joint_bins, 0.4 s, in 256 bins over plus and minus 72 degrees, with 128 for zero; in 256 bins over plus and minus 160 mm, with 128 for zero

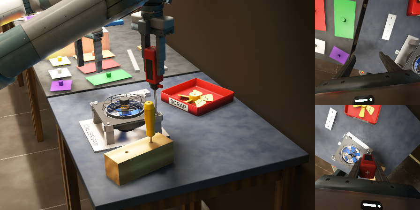R joints 120 21 -112 92 -62 80 -145, 611 -77 228, 0 0 -100, 47 -88 0, 42. L joints 85 58 -75 123 94 -100 92, 495 301 128, 0 -1 -100, 45 -89 1, 92. Torso joints 604. Base. Camera 135 -1433 777, 30 85 -42, 94 -35 -3

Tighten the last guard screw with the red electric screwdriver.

129 129 131 127 129 131 121 62 128 128 128 129 128 128 128 184 128 128 128 128
